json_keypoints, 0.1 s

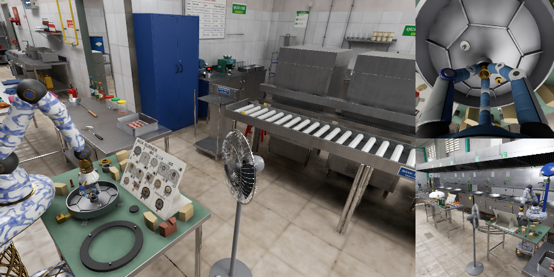R 284 -206 68, 0 0 -100, -1 100 0, 18, tips 0 -17 145, 14 6 146, -15 10 146. Base. Camera -374 -1114 880, 83 35 -44, 40 -92 3
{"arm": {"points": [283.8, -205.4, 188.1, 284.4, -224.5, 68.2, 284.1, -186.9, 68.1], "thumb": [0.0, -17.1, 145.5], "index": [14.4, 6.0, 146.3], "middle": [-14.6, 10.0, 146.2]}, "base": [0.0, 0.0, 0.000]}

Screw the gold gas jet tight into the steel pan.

{"arm": {"points": [283.9, -205.3, 188.9, 279.2, -216.0, 68.9, 289.2, -195.5, 68.9], "thumb": [0.0, -5.2, 139.6], "index": [-5.1, -1.3, 135.4], "middle": [3.2, -2.7, 135.1]}}
